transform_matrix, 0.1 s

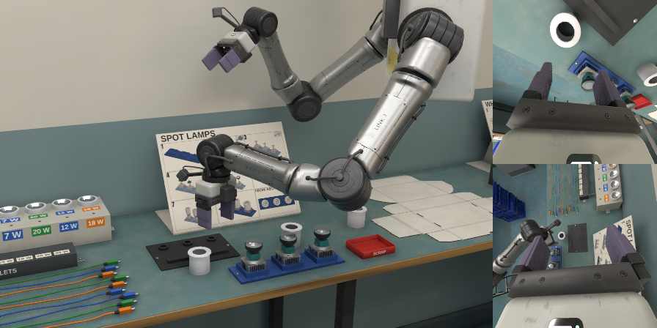R 555 8 493, 63 50 -60, 56 -82 -10, 94. L 523 251 148, 1 0 -100, -59 -81 -1, 69. Base. Camera 323 1626 746, 9 -95 -31, -100 -10 1
right matrix: 0.545 0.558 0.626 0.555 0.274 -0.824 0.496 0.008 0.793 -0.099 -0.601 0.493; gripper: 0.094
left matrix: 0.811 -0.586 0.005 0.523 -0.586 -0.811 0.003 0.251 0.002 -0.006 -1.000 0.148; gripper: 0.069
base: 0.000 0.000 0.000

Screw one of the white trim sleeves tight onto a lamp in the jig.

right matrix: 0.544 0.558 0.626 0.555 0.274 -0.824 0.496 0.007 0.793 -0.098 -0.601 0.493
left matrix: 0.764 -0.645 0.005 0.542 -0.645 -0.764 0.003 0.251 0.002 -0.006 -1.000 0.123; gripper: 0.074
